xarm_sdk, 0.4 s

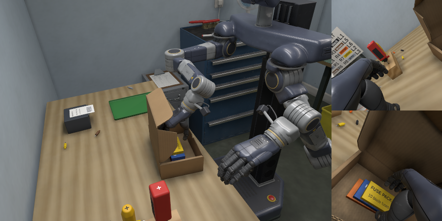R 501 153 873, 1 0 -100, 99 -12 1, 61, tips 15 9 124, 22 85 126, 4 85 125, -13 85 122, -28 88 109. L 434 450 952, 34 0 -94, -94 0 -34, 75, tips 15 -2 124, 21 -92 125, 4 -92 125, -12 -93 122, -27 -94 108. Base. Camera 751 837 1480, -25 -80 -54, -94 34 -6
right.set_servo_cartesian([501.1, 152.9, 872.9, 179.7, -0.1, 83.1])
right.set_gripper_position(538)
right.move_thumb(14.9, 8.9, 124.2)
right.move_index(21.6, 84.9, 125.6)
right.move_middle(4.0, 84.6, 125.3)
right.move_ring(-12.7, 85.4, 121.9)
right.move_little(-27.8, 87.6, 109.2)
left.set_servo_cartesian([433.7, 449.7, 951.7, -160.3, 0.0, -89.8])
left.set_gripper_position(662)
left.move_thumb(15.3, -2.3, 124.2)
left.move_index(21.0, -91.7, 125.4)
left.move_middle(4.3, -92.2, 125.5)
left.move_ring(-12.4, -92.8, 121.8)
left.move_little(-27.5, -93.7, 107.6)
base.move(0.0, 0.0, 0.0)

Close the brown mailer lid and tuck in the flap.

right.set_servo_cartesian([449.7, 95.4, 914.1, 179.7, 0.0, 83.0])
right.set_gripper_position(541)
right.move_thumb(14.6, 9.2, 124.3)
right.move_index(20.6, 84.8, 125.6)
right.move_middle(4.0, 84.7, 125.6)
right.move_ring(-12.7, 85.6, 122.0)
right.move_little(-27.8, 87.6, 109.3)
left.set_servo_cartesian([433.3, 449.5, 951.9, -160.2, 0.0, -89.8])
left.set_gripper_position(659)
left.move_thumb(15.4, -2.0, 124.2)
left.move_index(21.0, -91.5, 125.3)
left.move_ring(-12.4, -92.2, 121.8)
left.move_little(-27.5, -93.6, 107.8)
base.move(-0.2, 0.2, 0.0)
